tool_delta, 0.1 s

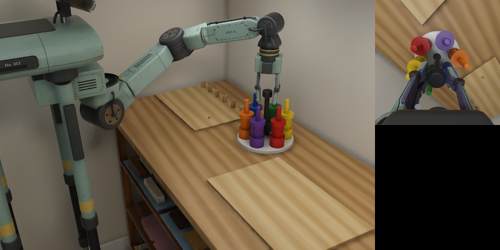R 251 577 1328, 0 100 0, -96 0 28, 42. Base. Camera 747, -2 45 89, 100 3 0

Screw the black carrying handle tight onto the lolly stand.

R500500500500500442500 B500500500
